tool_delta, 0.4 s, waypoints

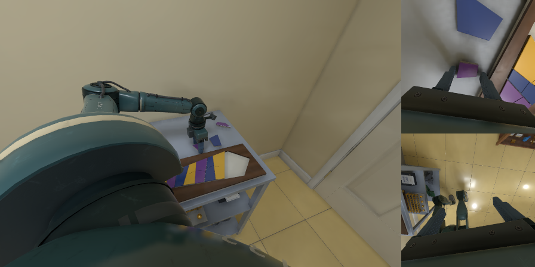R 393 205 -113, 0 100 0, 62 0 -78, 110. L -13 481 480, 0 100 0, 40 0 -92, 57. Base. Head 52 40. Camera 501, 0 64 77, 100 0 0

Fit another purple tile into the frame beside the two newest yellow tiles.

L500500501500500501476 B500500500
